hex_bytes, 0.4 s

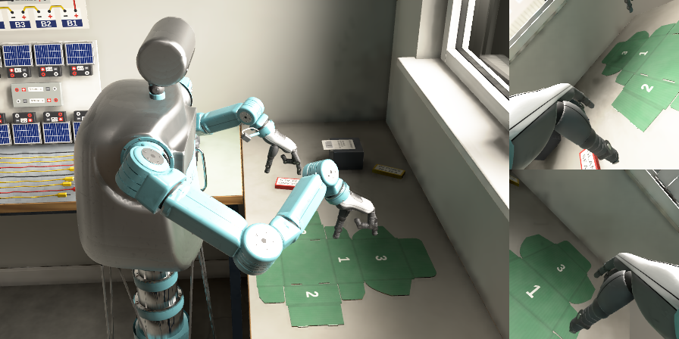R 252 941 1356, 1 100 1, 99 -1 10, 62, tips 15 -8 124, 15 95 126, 6 43 74. L 76 961 1739, 2 100 -1, -99 2 16, 62, tips 15 8 124, 15 -95 126, 6 -44 74. Base. Camera 1898, -1 48 88, 100 2 0

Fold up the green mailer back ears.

6B17B29E577186B2C299E8038A778480178C75F800800800A6A3FBA068A3879D8999580375978480187575F800800800800800800
